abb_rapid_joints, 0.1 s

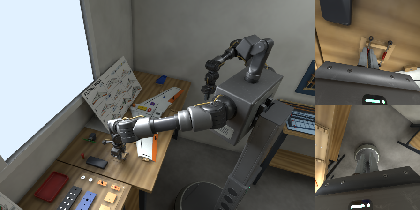R joints 95 43 -118 126 -68 -11 12, 402 -286 171, 0 0 -100, -37 -93 0, 12. L joints 70 50 -107 69 -55 -1 -42, 507 493 21, 0 0 -100, 46 -89 0, 7. Torso joints 913. Base. Camera -220 922 1116, 54 -56 -62, -70 -72 4
T_ROB_R: MoveAbsJ [94.7,42.8,-117.9,125.9,-67.7,-11.4,11.5], vmax, fine, tool0;
T_ROB_R: g_MoveTo 11.7;
T_ROB_L: MoveAbsJ [70.2,50.1,-107.4,68.7,-55.0,-0.9,-42.0], vmax, fine, tool0;
T_ROB_L: g_MoveTo 6.7;
Set_torso [913.1];
Set_base [0.0,0.0,0.0];

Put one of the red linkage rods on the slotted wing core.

T_ROB_R: MoveAbsJ [94.7,42.9,-117.9,126.1,-67.7,-11.5,11.6], vmax, fine, tool0;
T_ROB_L: MoveAbsJ [73.6,52.6,-106.3,74.3,-58.9,-2.3,-39.8], vmax, fine, tool0;
T_ROB_L: g_MoveTo 0.0;
Set_base [-0.1,0.0,0.0];
